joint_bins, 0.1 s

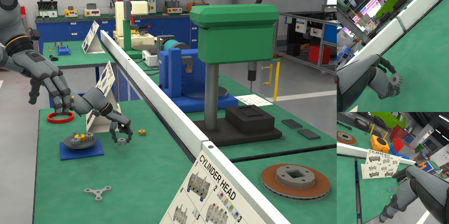R joints 84 104 -58 119 -97 88 -114, 481 -296 1255, 0 0 -100, 87 -50 0, 96, tips 17 -13 122, 29 106 123, 6 107 125, -18 107 121. L joints 23 67 -52 103 25 -48 69, 585 326 879, 1 0 -100, -99 -16 -1, 20, tips 15 -20 123, 26 -71 125, 6 -44 65, -13 -41 58. Torso joints 742. Base. Camera 756 -1211 1559, 2 94 -34, 100 -2 -1

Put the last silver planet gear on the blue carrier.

128 128 128 128 128 128 128 255 128 128 128 128 128 128 128 128 128 128 128 128 117 141 136 140 129 124 140 15 128 128 128 128 128 128 128 128 128 128 128 128 128 128 128 128
